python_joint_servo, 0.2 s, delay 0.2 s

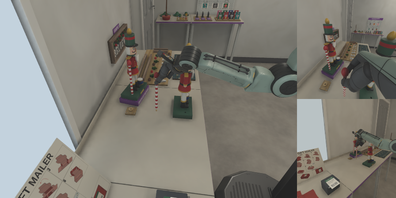R joints -2 17 91 -38 -79 100, 710 -108 263, 54 1 -84, 1 -100 0, 0, tips 19 42 148, 22 69 149, 8 54 76, -13 52 67. Torso joints 841. Base. Camera 574 656 739, 19 -77 -61, -98 -21 -3
arm.servo_j([-0.027, 0.291, 1.592, -0.669, -1.377, 1.745])
arm.gripper.move(0.000)
arm.move_thumb(0.019, 0.042, 0.148)
arm.move_index(0.022, 0.069, 0.149)
arm.move_middle(0.008, 0.054, 0.076)
arm.move_ring(-0.013, 0.052, 0.067)
torso.move(0.841)
base.move(0.000, 0.000, 0.000)

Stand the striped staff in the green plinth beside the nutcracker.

arm.servo_j([-0.111, 0.187, 1.776, -0.807, -1.671, 1.949])
arm.move_thumb(0.020, 0.050, 0.145)
arm.move_index(0.024, 0.060, 0.146)
arm.move_middle(0.008, 0.053, 0.077)
